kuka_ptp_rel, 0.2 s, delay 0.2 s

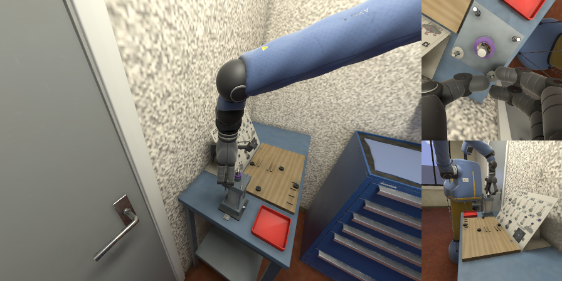R joints 127 16 -109 126 -63 23 12, 540 43 189, 1 0 -100, -99 -13 -1, 2, tips 0 -14 158, 15 14 160, -15 7 159. Torso joints 634. Base. Camera 143 14 619, 81 17 -56, 20 -98 0

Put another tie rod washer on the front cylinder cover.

PTP_REL {A1 -0.29, A2 -0.31, A3 -0.87, A4 0.19, A5 0.75, A6 -0.88, A7 0.20}
GRIP(0.4)
SET_thumb({thumb_x 0.0, thumb_y 1.1, thumb_z -0.3})
SET_middle({middle_x 0.0, middle_y -1.3, middle_z -0.1})
